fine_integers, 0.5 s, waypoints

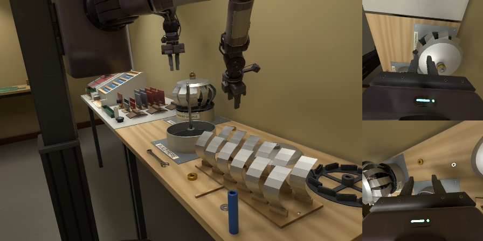R 558 -39 925, 31 44 -84, -13 -86 -49, 47. L 497 360 1048, 0 0 -100, 100 0 0, 22. Base. Camera -114 -897 1183, 42 86 -29, 88 -46 -8
55760,-3870,92506,-26067,2742,-3719,4724,49666,36001,104778,22261,22166,-102,2153,0,0,0

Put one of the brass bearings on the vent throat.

59763,1842,86424,-25035,-6301,-7289,4724,49652,35988,104785,22281,22175,9,2153,-34,11,-1
